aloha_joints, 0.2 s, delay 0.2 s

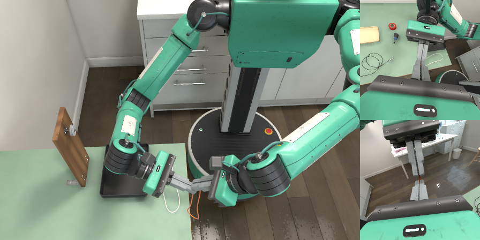R joints 36 38 -8 90 -76 81 -53, 657 -279 262, 26 91 -31, 96 -28 -1, 1. L joints 99 -11 -100 42 -36 65 -63, 664 -267 299, -19 -67 -71, -96 27 0, 2. Torso joints 634. Camera 997 -299 1021, -60 -2 -80, -3 100 0
[1.733, -0.193, -1.753, 0.728, -0.630, 1.130, -1.107, 0.02, 0.637, 0.663, -0.139, 1.567, -1.323, 1.412, -0.921, 0.00, 0.634]

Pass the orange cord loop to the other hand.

[1.736, -0.178, -1.752, 0.742, -0.630, 1.132, -1.106, 0.27, 0.637, 0.663, -0.139, 1.567, -1.323, 1.412, -0.921, 0.00, 0.634]
